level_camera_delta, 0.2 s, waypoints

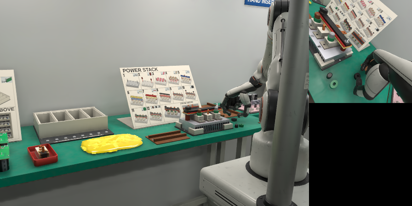R 416 375 1357, -1 100 0, -79 -1 61, 17, tips 24 40 155, 24 94 156, 9 62 105, -14 57 94, -30 56 84. Base. Camera 398, 0 22 97, 100 -2 0

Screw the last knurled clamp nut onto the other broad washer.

R499499500500500500499t500500500i500499500m500501500r500500500l500501500 B500500500
